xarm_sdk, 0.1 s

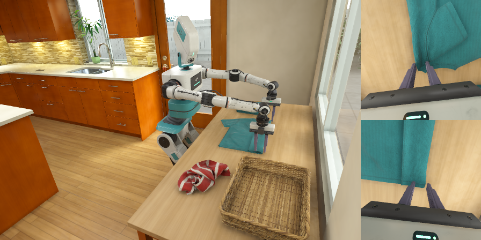R 640 -256 811, 0 0 -100, 100 -1 0, 40. L 644 185 811, 0 0 -100, -100 0 0, 33. Base. Camera 750 -1447 1558, -42 80 -42, 90 43 -8
right.set_servo_cartesian([639.9, -255.9, 811.5, 179.8, 0.1, 89.3])
right.set_gripper_position(263)
left.set_servo_cartesian([644.0, 184.8, 811.4, 179.7, -0.3, -90.2])
left.set_gripper_position(219)
base.move(0.0, 0.0, 0.0)

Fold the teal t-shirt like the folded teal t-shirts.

right.set_servo_cartesian([644.4, -256.0, 811.4, 179.8, 0.2, 89.2])
left.set_servo_cartesian([648.5, 184.6, 811.4, 179.8, -0.2, -90.2])
left.set_gripper_position(277)
base.move(-0.2, 0.0, 0.0)
